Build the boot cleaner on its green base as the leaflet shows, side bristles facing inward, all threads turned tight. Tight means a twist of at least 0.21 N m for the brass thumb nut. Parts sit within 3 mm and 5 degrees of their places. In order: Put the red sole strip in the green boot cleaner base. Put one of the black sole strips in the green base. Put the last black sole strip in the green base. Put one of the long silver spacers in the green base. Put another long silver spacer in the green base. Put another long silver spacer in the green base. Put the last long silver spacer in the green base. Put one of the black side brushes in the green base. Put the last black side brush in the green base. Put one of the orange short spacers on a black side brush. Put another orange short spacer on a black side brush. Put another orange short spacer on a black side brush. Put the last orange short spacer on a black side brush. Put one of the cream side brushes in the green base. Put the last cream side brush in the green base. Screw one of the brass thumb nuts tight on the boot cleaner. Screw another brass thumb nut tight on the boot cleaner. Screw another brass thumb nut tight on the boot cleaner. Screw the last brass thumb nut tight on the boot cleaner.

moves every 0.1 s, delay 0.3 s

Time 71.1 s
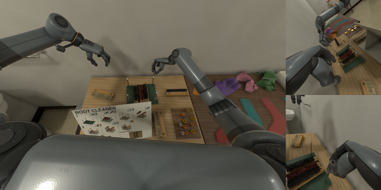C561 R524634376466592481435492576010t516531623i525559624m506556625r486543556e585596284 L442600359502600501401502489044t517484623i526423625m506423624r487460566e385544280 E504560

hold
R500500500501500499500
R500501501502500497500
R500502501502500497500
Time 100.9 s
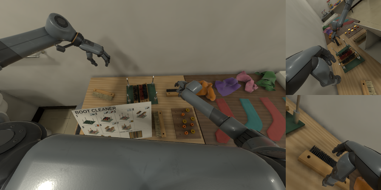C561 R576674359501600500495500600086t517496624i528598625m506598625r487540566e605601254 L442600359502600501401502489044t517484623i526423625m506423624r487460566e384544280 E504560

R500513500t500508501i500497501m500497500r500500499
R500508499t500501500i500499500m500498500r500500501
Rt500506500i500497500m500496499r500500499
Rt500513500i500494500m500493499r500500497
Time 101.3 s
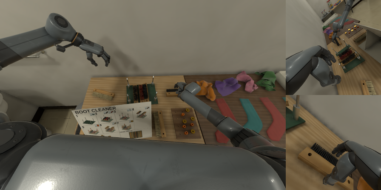C561 R577679360501600500495500600080t517499624i528595625m506596625r487540566e603603254 L442600359502600501401502489044t517484623i526423625m506423624r487460566e384544280 E504560

Rt500497500i500501500m500501500r500500501
Rt500496499i500500499m500498500r500500501
Ri500498499m500495500
Rt500496499i500497499m500495500
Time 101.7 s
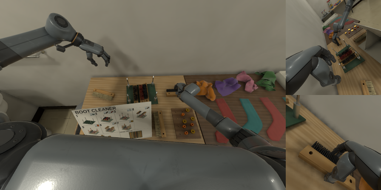C561 R577680360501600500495500600065t517508624i527590625m506590624r487540565e602604254 L442600359502600501401502489044t517484623i526423625m506423624r487460566e384544280 E504560

Ri499495500m500495500
R500500500i499494500m500501500
Ri499494500
Ri500499500
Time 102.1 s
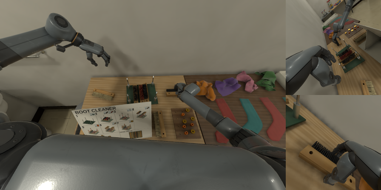C561 R576680360501600500495500600070t517501623i527588624m506587624r487540566e602604254 L442600359502600500401502489044t517484623i526423625m506423624r487460566e384544280 E504560

Rt500515500i500494500m500492499r500500499
Rt501530498i499488499m500485498r500500497
Rt502541494i499481498m500480496
R500498500r500500497
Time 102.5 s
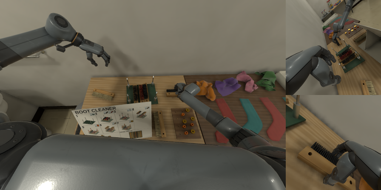C561 R576680360501600500495500600069t517500623i527584624m506588624r487540566e602604254 L442600359502600501401502489044t517484623i526423625m506423624r487460566e384544280 E504560

R500492500499499501500t504539493i498477497m500480496r500500497
R499483500499497501500r500500497e513488502
R496470501500492500500r500500497
R492459500500488499500t505540492i498479496r500500497
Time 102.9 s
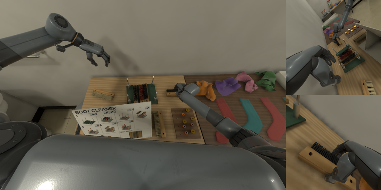C561 R576680359500600500495500600060t515507624i527583625m506583624r487540563e602604254 L442600359502600500401502489044t517484623i526423625m506423624r487460566e384544280 E504560

R486457500500484500500
R481461499500482500500
R478467499500481500500r500501498
R477471500500481500500
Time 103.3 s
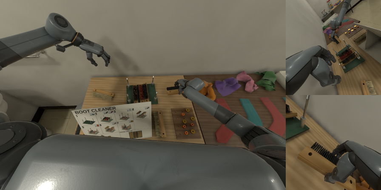C561 R574667359501600500482500598059t516506624i527582625m506582624r487540559e609597255 L442600359502600500401502489044t517484623i526423625m506423624r487460566e384544280 E504560

R476475500500481500500
R475477500500481500500r500502499
R473478499499481501500
R474479499499482501500
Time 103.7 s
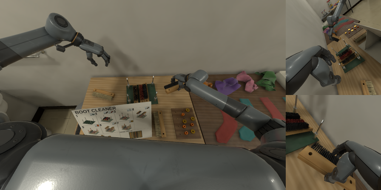C561 R564654359501600500455500589059t516506624i527582625m506582624r487541557e615587259 L442600359502600500401502489044t517484623i526423625m506423624r487460566e384544280 E504560

R474480499500482500500
R474481499500481500500
R474480499500481500500
R474480499500482500500
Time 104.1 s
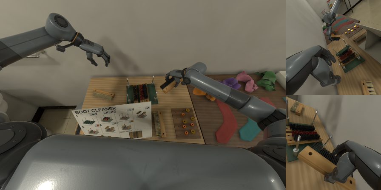C561 R554645359500600500433500574059t516506624i527582625m506582624r486543556e616581266 L442600359502600501401502489044t517484623i526423625m506423624r487460566e384544280 E504560

R474480499500482500500
R474481499499481500500
R475482499499481500500
R474483499500481500500
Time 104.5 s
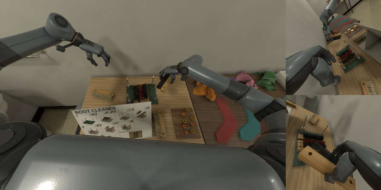C561 R542637358501600500415500552059t517506624i527582625m506582624r486543556e613577273 L442600359502600501401502489044t517484623i526423625m506423624r487460566e384544280 E504560

R475486499500482500500e485494520
R477491499500482500500
R478498499500481500500
R480506499500482500500
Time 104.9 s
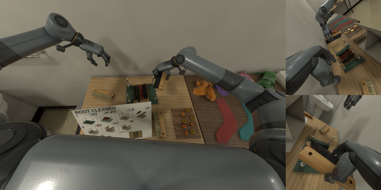C561 R531630358501600500403501526059t517506624i527582625m506582624r486543556e608575282 L442600359502600501401502489044t517484623i526423625m506423624r487460566e384544280 E504560

R485517499499485500500
R491525499500488500500
R496524499500492500500
R499516499500496500500
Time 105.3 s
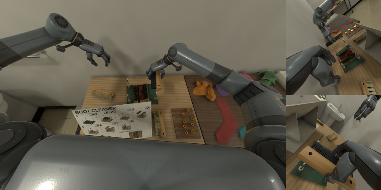C561 R523631358501600500400501499059t517506624i527582625m506582624r486543556e600575290 L442600359502600501401502489044t517484623i526423625m506423624r487460566e384544280 E504560

R501507500500498500500
hold
R500499500
hold
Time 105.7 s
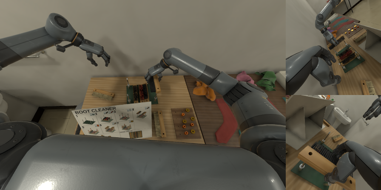C561 R521640357501600500401501489059t517506624i527582625m506582624r486543556e594579292 L442600359502600500401502489044t517484623i526423625m506423624r487460566e384544280 E504560

R500500499
R498502499501501501500
R497505499
R498507499501500501500
R499507499
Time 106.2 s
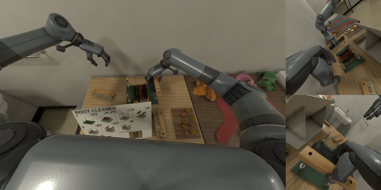C561 R521640357501600500401501488059t517506624i527582625m506582624r486543556e594579292 L442600359502600500401502489044t517484623i526423625m506423624r487460566e384544280 E504560

R500504500
R500501500
hold
hold
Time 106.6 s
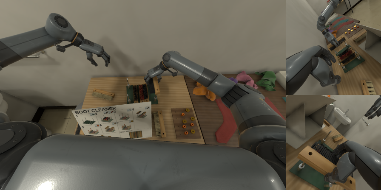C561 R520643357499600501401499489059t517506624i527582625m506582624r486543556e593581291 L442600359502600500401502489044t517484623i526423625m506423624r487460566e384544280 E504560

R500501499
R500505499
R500510500
R500513500
R500509500
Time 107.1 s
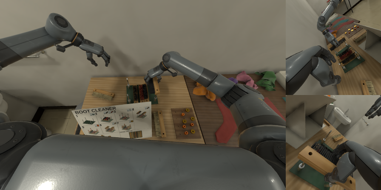C561 R520644357499600501401499489059t517506624i527582625m506582624r486543556e593581291 L442600359502600501401502489044t517484623i526423625m506423624r487460566e384544280 E504560

hold
R501500499
hold
hold
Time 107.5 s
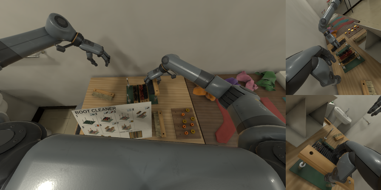C561 R520648357499600501401499489059t516506624i527582625m506582625r486543556e592583291 L442600359502600500401502489044t517484623i526423625m506423624r487460566e384544280 E504560

R500499501
hold
R499499500
R499499499
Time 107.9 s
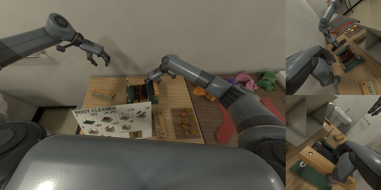C561 R520648357499600501401499489059t516506624i527582625m506582624r486543556e592583291 L442600359502600500401502489044t517484623i526423625m506423624r487460566e384544280 E504560

hold
R500499498
hold
R501499499
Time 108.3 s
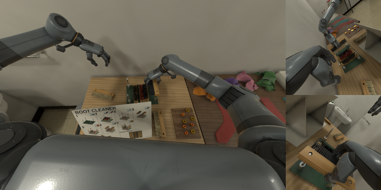C561 R520648357499600501401499489059t516506624i527582625m506582624r486543556e592583291 L442600359502600500401502489044t517484623i526423625m506423624r487460566e384544280 E504560

R501499500t506540492
hold
R500499501
hold
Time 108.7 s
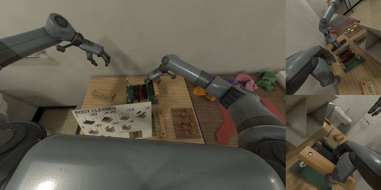C561 R520648357499600501401499489059t516506624i527582625m506582624r486543556e592583291 L442600359502600500401502489044t517484623i526423625m506423624r487460566e384544280 E504560

R500499500
hold
R500499499
hold
hold
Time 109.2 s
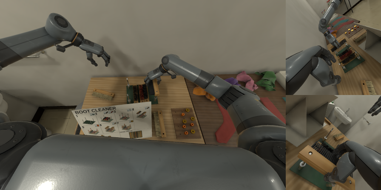C561 R520648357499600501401499489059t518506624i527582625m506582624r486543556e591583291 L442600359502600500401502489044t517484623i526423625m506423624r487460566e384544280 E504560

hold
hold
R500499499t503540492
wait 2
R500504499
R500510499
R500519499
R500526499e492506501
R500528499
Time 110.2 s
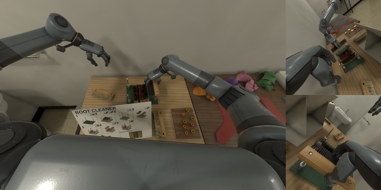C561 R520650357499600501401499489059t517506624i527582625m506582624r486543556e592583291 L442600359502600500401502489044t517484623i526423625m506423624r487460566e384544280 E504560

R500525500
R500519499
R500512499
hold
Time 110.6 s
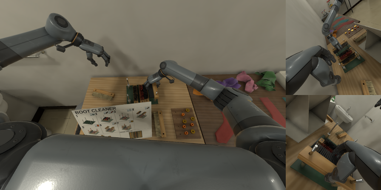C561 R520661357499600501401499489059t516506624i527582625m506582624r486543556e588586291 L442600359502600500401502489044t517484623i526423625m506423624r487460566e384544280 E504560

hold
hold
Rt502521499i499489499m500490498 L500492499t500505500i501494500m500494500
Rt501500500i500499500m500499500 L498487498t500511500i501489500m500488500
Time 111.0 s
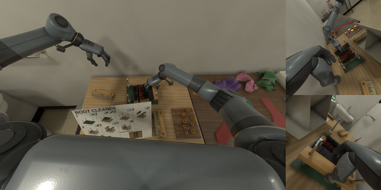C561 R520665357499600501401499489059t516506624i527582625m506582624r486543556e586588291 L442600359502600500401502489044t517484623i526423625m506423624r487460566e384544280 E504560

Rt500499500i500501500m500501500 L489497490500501500500t500516500i501484500m500484500
R501498500t500499500i500502500m500502500 L478514481t500517500i501485500m500484500
R500492500500499500500t500499500i500502500m500502500 L472528475500502500500i501490500
R500483498500497499500t500498500i500503500m500503500 L470535474t500506500
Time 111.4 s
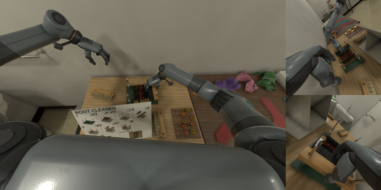C561 R520665357499600501401499489062t516504624i527582625m506583625r486543556e586588290 L441597359502600501401502489058t517490623i527415625m506415625r487460566e384543279 E504560

R505473491500493499500t500495500i501508500m500508500r500499504 L470538475500502500500i500498500
R512466483500489500500i501509500m500509500r500499505 L472538476
R522471471500487501500t501498500r500499505 L473538476500502500500
R528480461499487500500r500499505 L473538475
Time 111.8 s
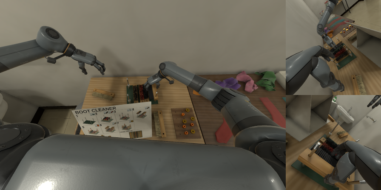C561 R520660356500600501401500486067t516502623i527586625m506586625r486543556e587587291 L429610349502600501400502491086t517505623i528403625m506402624r487460566e380542271 E504560

R531490456499488500500r500499505e536489476 L472538475500502500500
R531496454499488500500t500501500r500499504 L471538475
R532501454499489500500 L471538476500502500500
R532504454499489500500 L471538476
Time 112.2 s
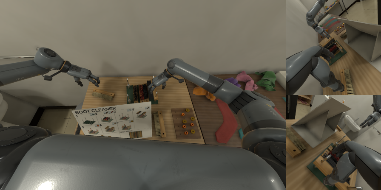C561 R530649343499600502405500468078t517499623i528594625m506594625r487541563e599583285 L417626339502600501400502493086t517505624i528402625m506402624r487460566e378543263 E504560

R532505453499489500500r500500501 L473538473
R532505454499490500500 L476536470500501500500
R532505454499490500500 L478533466500502501500
R532505454499490499500 L482530461
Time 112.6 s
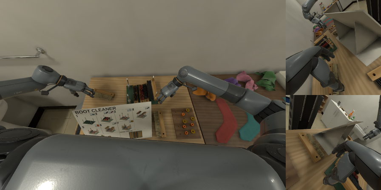C561 R543649323499600501412500453078t517499623i528594625m506594625r487541566e614578273 L405643329502600501400503495086t517505624i528402625m506402624r487460566e377546260 E504560

R531506455499489499500e517477473 L487526456
R531507455499489500500 L492522452
R531510456499489500500 L495519451
R531514456499489499500 L496518451
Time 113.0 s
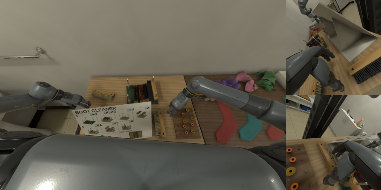C561 R557651304500600501420500440078t517499623i528594625m506594625r487541567e623571259 L396657313502600501400502497086t517505624i528402625m506402624r487460566e376548256 E504560

R530520458499488499500 L498520459
R526526463500487500500 L499521469
R519532473500488500500 L500520483
R512534484500490499500 L500515495
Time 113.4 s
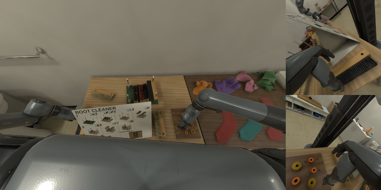C561 R570656285500600500431500427078t517499623i528594625m506594625r487541567e628562248 L393666293501600501400501497086t517505624i528402625m506402624r487460566e375545250 E504560

R505527493499494499500 L500509501
R501518498500497500500 L500503501
R500509500500498500500
R500503500
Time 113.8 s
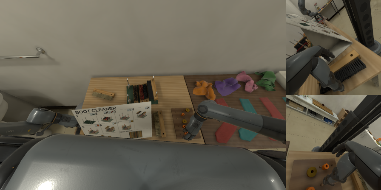C561 R577670274500600500444500417078t517499623i528594625m506594625r487541567e629564244 L393674286501600501400501496086t517505624i528402625m506402624r487460566e375549248 E504560

hold
hold
hold
hold
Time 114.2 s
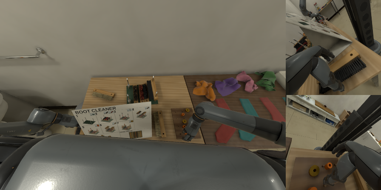C561 R578673274500600500446499416078t517499623i528594625m506594625r487541567e628569244 L393674286501600501400501497086t517505624i528402625m506402624r487460566e374550248 E504560

hold
R500499501
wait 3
L500508501t500495500i500505500m500504500
L500515501499501500500t500490502i500504501m500505501
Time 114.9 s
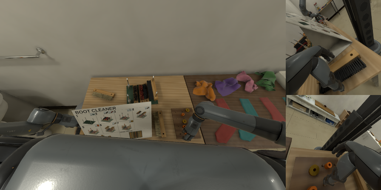C561 R578673275500600500446500416078t517499623i528594625m506594625r487541567e628568244 L393674286501600501400501496086t517505624i528402625m506402624r487460566e374550248 E504560

L501517501t500498500i500501500m500502500
L501514501t500496500i500501500m500502500
Lt500486500i500508500m500507499r500499498
L500502499t500502500i500499500m500501500r500500501
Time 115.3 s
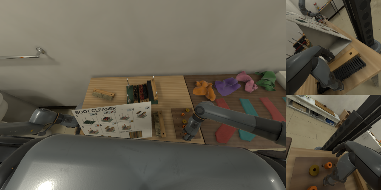C561 R577673275500600500446500416078t517499623i528594625m506594625r487541567e627568245 L393677287501600501400501497079t517501624i528405625m506405625r487460566e374553248 E504560

Lt500504499i500499499r500500501
Lt500509499i500497499
Lt500502499i500501500m500504500
Lt500496500i499506500
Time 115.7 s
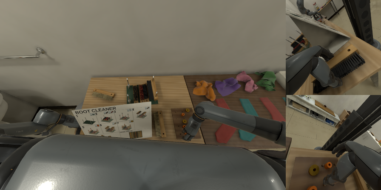C561 R578673275500600500446500416078t517499623i528594625m506594625r487541567e628568244 L394681287501600500400501497066t517492625i528410625m506410624r487460565e375557249 E504560

Lm500505500
Lt500495500m500505500
Lt500496500i500505500m500500499
Lt500496500i499506500m500499500
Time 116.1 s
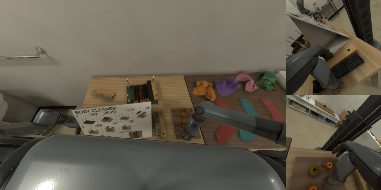C561 R578673275500600500446500416078t517499623i528594625m506594625r487541567e628568244 L394681287501600500400501497073t517499624i528408625m506410625r487460567e375557249 E504560

Lt500501500
Lt501487500i500506500m500507500r500500499
Lt502472497i499512500m500515498r500500497
Lt503460492i499518498m500520496
L500499500i499519498r500500497
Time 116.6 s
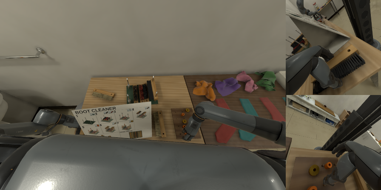C561 R578673275500600500446500416078t517499623i528594625m506594625r487541567e628568244 L394681287501600500400501497065t517494624i527414625m506411625r487460567e375557249 E504560

L500493501t503461491i498522497m500520495r500500497
L499484505r500500497
L497477517500502500500r500500497
L495472531500504500500
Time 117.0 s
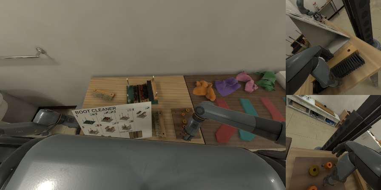C561 R578673275500600500446500416078t517499623i528594625m506594625r487541567e628568244 L394681287501600500400501497060t516491624i527415625m506414625r487460564e375557249 E504560

L493473542500506500500m500520496r500500497
L493476547500507500500
L498477547500510500500
L504477543500514501500r500499499e505507525
